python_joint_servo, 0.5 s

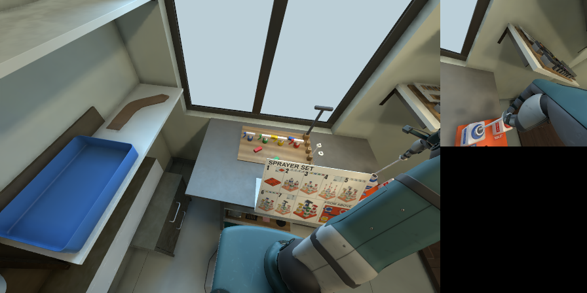R joints 47 31 87 25 0, 514 -468 324, 0 0 -100, 68 -74 0, 0, tips 15 36 124, 17 55 125, 7 45 63. Torso joints 671. Base. Camera 14 187 855, 60 11 -79, 19 -98 0
arm.servo_j([0.825, 0.542, 1.518, 0.433, 0.003])
arm.gripper.move(0.000)
arm.move_thumb(0.015, 0.036, 0.124)
arm.move_index(0.017, 0.055, 0.125)
arm.move_middle(0.007, 0.045, 0.063)
torso.move(0.671)
base.move(0.000, 0.000, 0.000)

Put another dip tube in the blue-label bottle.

arm.servo_j([0.829, 0.601, 1.556, 0.326, -0.009])
arm.move_thumb(0.016, 0.045, 0.122)
arm.move_index(0.018, 0.046, 0.123)
